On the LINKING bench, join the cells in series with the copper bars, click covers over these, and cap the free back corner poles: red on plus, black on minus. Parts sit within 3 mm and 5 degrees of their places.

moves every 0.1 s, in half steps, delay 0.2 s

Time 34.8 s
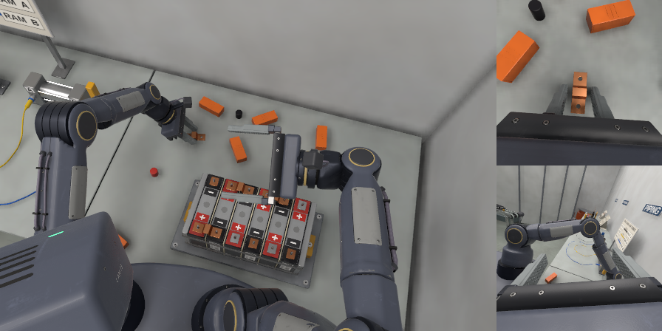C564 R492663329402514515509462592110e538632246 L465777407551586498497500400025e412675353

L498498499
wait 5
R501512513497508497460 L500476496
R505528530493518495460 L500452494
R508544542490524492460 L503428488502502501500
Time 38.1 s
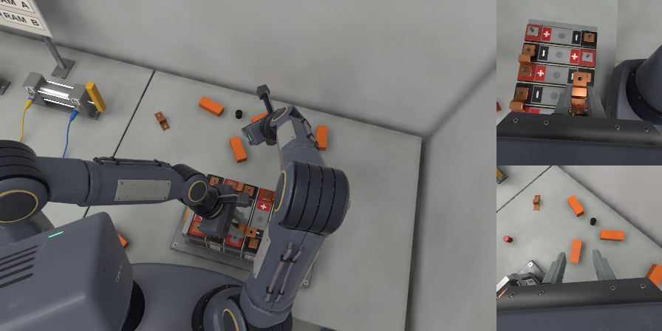C564 R509731389470582549584499553044e523633300 L503733315549586487474500404024e420630303

hold
hold
hold
hold
R497498497
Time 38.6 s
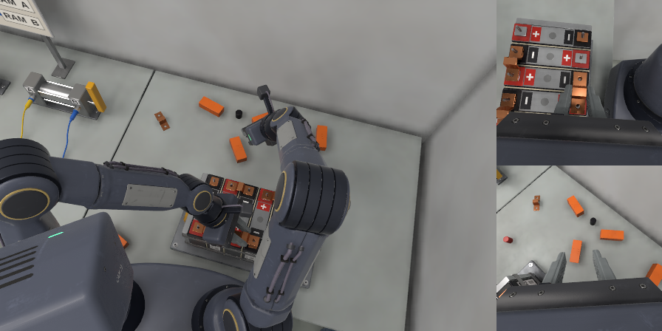C564 R509731389470582549585500553044e523633300 L504735313549586486472500404024e422630304

hold
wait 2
L499504497
L499510497
L499514497
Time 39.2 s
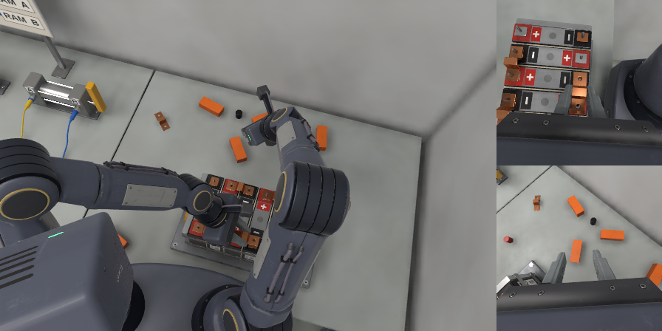C564 R509731388470582549585500553044e523633299 L504736313549586486472500404024e422630304

L498516499
L498516499
L498516499
L499512497
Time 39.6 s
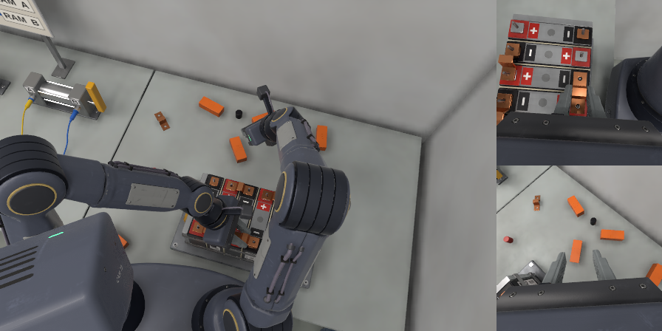C564 R509731388470582549585500553044e523633299 L504739313549586486472500404024e424632307

L497508497
hold
hold
L499502497500500500512
